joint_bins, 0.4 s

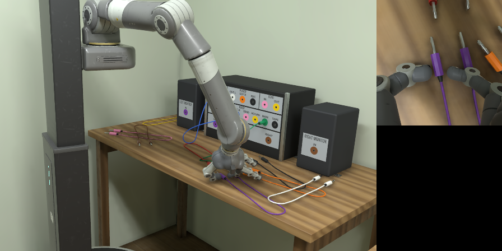R joints 77 84 21 80 -7 49 -73, 400 -343 8, 26 52 -81, 95 -30 11, 22, tips 0 -24 157, 30 124 157, 0 22 160, -30 125 157. Torso joints 985. Camera -419 -1528 599, 47 84 -27, 88 -48 3

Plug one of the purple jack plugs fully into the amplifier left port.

128 128 128 128 128 128 128 16 128 133 128 128 128 128 128 121 128 128 128 128 128
